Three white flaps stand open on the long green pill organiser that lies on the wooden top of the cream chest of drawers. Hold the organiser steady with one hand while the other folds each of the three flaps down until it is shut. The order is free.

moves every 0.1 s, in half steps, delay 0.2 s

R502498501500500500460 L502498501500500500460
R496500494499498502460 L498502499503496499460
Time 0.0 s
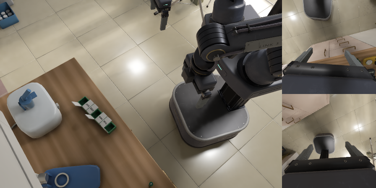C562 R521673430500600500470500595110e570586484 L545664341500600500530500405110e621585346

R486504485496496505460 L491508497504488499460
R474508472494496511500 L480514491509480499500
R463512461491494514460 L471520487514474496460
R455514454490492516460 L466524488518468496465
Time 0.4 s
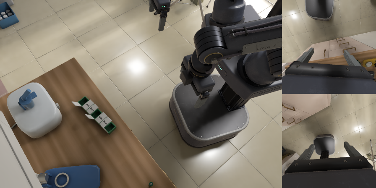C562 R518674426496600498468501595087e568587483 L543665340501600504538503407089e618586345

R453514454490490516460 L466524488518468496500
R455512452490490516460 L467522486516468497500
R457512453490492518460 L465522485516466497500
R457512453490492518470 L464522487516468497500
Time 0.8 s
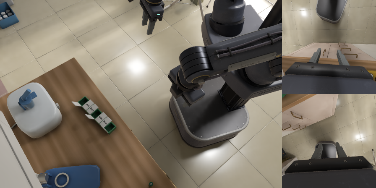C562 R507677416486598490461504592029e562589478 L535671337502598518559513421054e607590342

R455512452490492516500 L464524487518468498500
R455512454490492516500 L464524487518468498500
R457512455490490518500 L464522487516468497500
R457512453490490518500 L462522487516468497500
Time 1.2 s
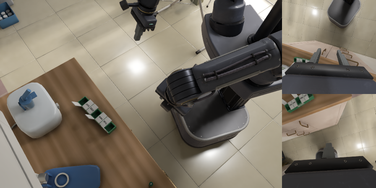C562 R497680405475595482455505589000e557592472 L527676334499595530577521440054e599595338

R457510455490492516500 L464520487516468497500
R455510452490492516500 L463522485518466496500
R457510455490492516500 L463522485518468498500
R455512452490492518500 L462522487516468497500
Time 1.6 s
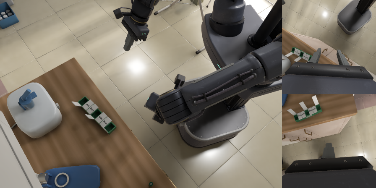C562 R487683395465590473448506585000e551596467 L518681331493591541590524464054e592602334

R457510453490492518500 L462520487516468497500
R459510454490490516500 L464520487516468497500
R457510455490490516500 L462522487516468497500
R457510455490492516500 L460522486518468496500
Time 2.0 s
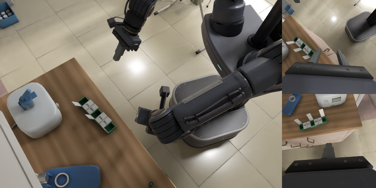C562 R477686384457583464442505581000e546602460 L509686327484585550596524490054e586610330

R457510455488492517500 L461522484518466496500
R458510456490492518500 L463520485516468497500
R458510456490492516500 L462520487516468497500
R459510454490490516500 L463520485516468497500
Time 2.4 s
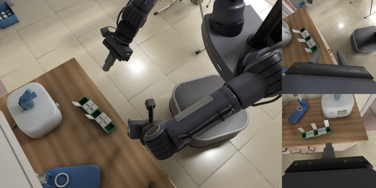C562 R467689373450574455436504577000e541609454 L500692323473579555596521517054e581618326

R457510455490490516500 L461522484516466497500
R462508459490492516500 L465520485516470497500
R468506465491494514500 L471516487513474498500
R476504472492496510500 L476512489509480499500
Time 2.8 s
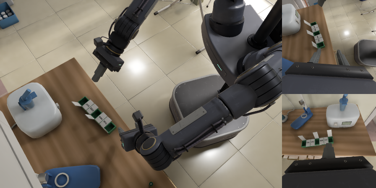C562 R458691363446565447431501572000e535618448 L492697320462573557590514542054e578626323

R481502483495496507500 L483508494507484498500
R487502489496498505500 L489504496504490499500
R495500496 L494500498502496501500
R501498498499498502500 L499500502500498500500
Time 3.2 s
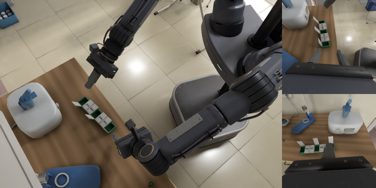C562 R453692358444559443429500570000e533624446 L487699318456570556584510553054e577630322

R502498501
hold
hold
hold
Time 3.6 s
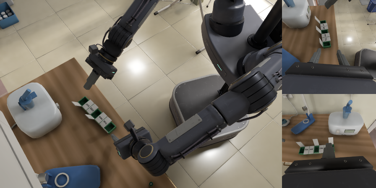C562 R453692358444559442428500570000e532625446 L487699318455570556583510554054e576630322

hold
R503496503 L503496503
R505496504 L505496504
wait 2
L501500503502498501500
L495512507504492499500
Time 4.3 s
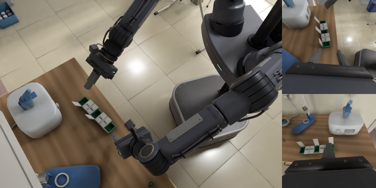C562 R453692358444559442428500570000e533624446 L487699318455570556583510554054e577629323

L488528511507486498500
L481544519511482498500
L477554522511478498500
L475552523511478498500
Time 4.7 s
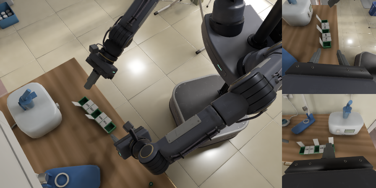C562 R453692358444559442428500570000e533624446 L485705320451567556578506562054e576632322

L477542524509484499500
L483528519504490499500
L488518517
L492508510
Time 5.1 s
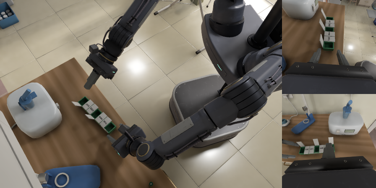C562 R453692358444559442428500570000e533624446 L479715324445564554570500572054e573637322

L498504506
hold
hold
hold
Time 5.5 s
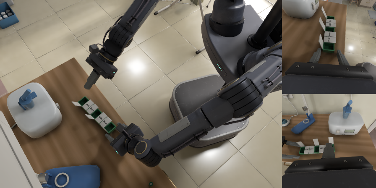C562 R453692358444559442428500570000e533624446 L478717325445564553570500572054e572638323

R496500499499502502500 L500498500500500500482
R489504494499506502500 L498498499
R484508490500508500500
R479508488498508499500
R477508488497510501500 L499496502499504502500
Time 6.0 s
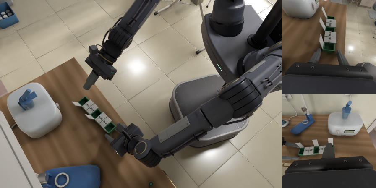C562 R452693357442558443430500571000e533625444 L478717325445564553570500572054e572639323

R477508488499510502500 L496494499500508500500
R478508486499510502500 L493496495500512500500
R477510488499510502500 L493498495500514500500
R480508491499508502500 L494498494500516500500
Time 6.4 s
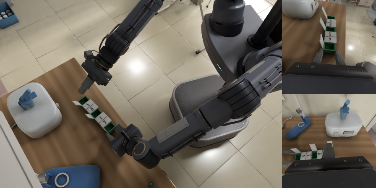C562 R446695354438558447435500576000e533630438 L477716324447564555572500570039e571641323

R483504494499506502500 L494496494499516502500
R491502497500504500500 L496500499499512502500
R498500499 L500500500500506500500
hold
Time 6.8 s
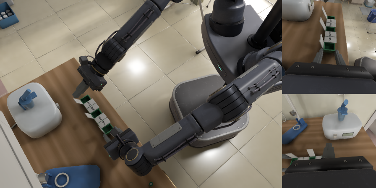C562 R441697351435557451440500580000e533637432 L475716323453564561579500561039e567652324

hold
hold
hold
R488514492500502500500
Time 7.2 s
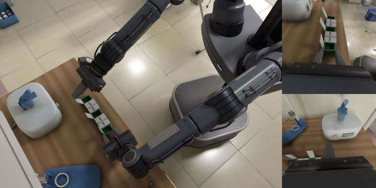C562 R441697350434557451440500580000e533638432 L475717322455564562581500559039e566656325

R476532483501502498500
R482536490
R496522501
R516502510
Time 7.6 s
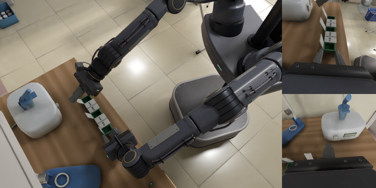C562 R437703348435559452441500581000e532650428 L475717322455564562581500559039e566656325

R529492521
R537486526e505436521
R539490529e511440517
R537496528501500498500e517448506
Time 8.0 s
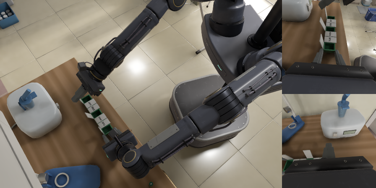C562 R441703350434558452441500581000e532644430 L475717322455564562581500558039e566656325

R537506528501500496500
R533520527503500497500
R528528523
R520532516501500498500
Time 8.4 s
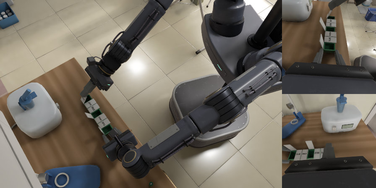C562 R449704357435560452441500580000e537629431 L475717322455564562581500559039e566656325

R513532511501500496500
R510534508
R508532507
R507526505
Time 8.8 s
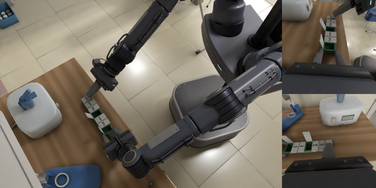C562 R452711359436561453441501580000e539630428 L475717322455564562581500559039e566656325

R506526506
hold
hold
R500498500
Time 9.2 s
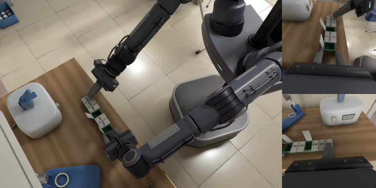C562 R452711358436559452440501580000e540630425 L475717322455564562581500559039e566656325

R497470490503498497500 L501498503500502500500
R493444466500494500500
R497434442499492504500
R498448421497492503500
